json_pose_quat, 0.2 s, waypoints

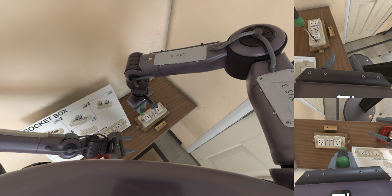R 434 58 205, 0 0 -100, -75 66 0, 29. L 275 96 112, 25 -62 -74, -94 -34 -4, 49. Base. Head 4 57. Camera 125 7 775, 55 4 -84, 7 -100 0
{"right": {"position": [0.434, 0.058, 0.205], "rotation": [0.002, -0.414, 0.910, -0.002], "gripper": 0.029}, "left": {"position": [0.275, 0.096, 0.112], "rotation": [0.192, 0.760, -0.543, 0.302], "gripper": 0.049}, "base": [0.000, 0.000, 0.000], "head": [0.070, 0.987]}

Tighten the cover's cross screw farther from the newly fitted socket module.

{"right": {"position": [0.434, 0.057, 0.204], "rotation": [0.002, -0.178, 0.984, 0.002], "gripper": 0.000}}
